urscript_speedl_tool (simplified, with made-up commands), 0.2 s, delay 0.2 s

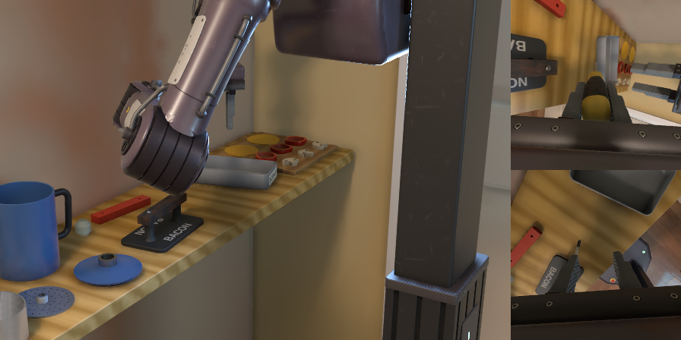R -77 483 1640, 0 100 0, 97 0 22, 45. L -126 496 1511, 12 57 81, 24 -81 54, 28. Base. Camera 1500, 0 33 94, 100 -1 0

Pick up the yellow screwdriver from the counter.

right: speedl(in_tool([-0.001, -0.001, -0.001, 0.01, -0.01, -1.87]), a=5)
right: rq_move(150)
left: speedl(in_tool([0.006, 0.017, -0.041, 0.18, -0.32, 0.58]), a=5)
left: rq_move(255)
set_base([0.000, 0.000, 0.00])
